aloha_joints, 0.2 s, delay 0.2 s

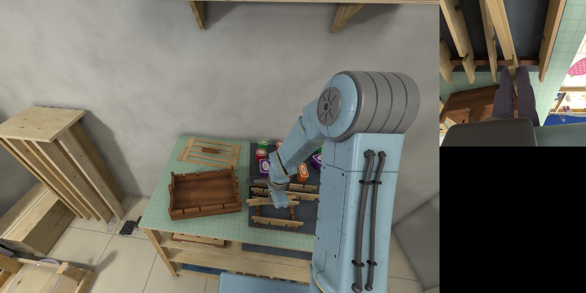R joints -5 30 4 130 -12 25 84, 440 52 111, -1 0 -100, -97 -22 1, 5. Torso joints 546. Camera 22 196 739, 73 10 -68, 13 -99 0
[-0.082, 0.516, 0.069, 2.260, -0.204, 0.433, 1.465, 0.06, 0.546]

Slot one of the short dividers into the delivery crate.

[-0.109, 0.510, 0.148, 2.189, -0.289, 0.544, 1.279, 0.00, 0.546]
